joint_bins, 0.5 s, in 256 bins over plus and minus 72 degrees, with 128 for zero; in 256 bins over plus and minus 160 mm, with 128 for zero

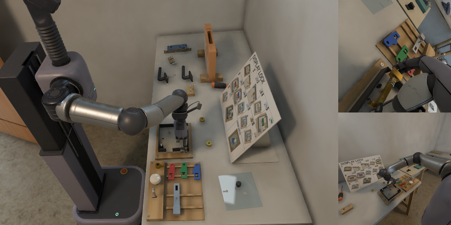R joints 90 24 67 88 78 97 -24, 490 -105 848, -2 8 -100, -1 -100 -8, 76, tips 13 -4 105, 20 84 105, 5 84 105, -9 35 47. Torso joints 781. Base. Camera 525 -853 1778, -8 71 -70, 100 2 -9

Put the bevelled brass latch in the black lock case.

125 127 127 125 126 125 128 194 128 128 128 128 128 128 128 128 128 128 129 127 128 128 128 128
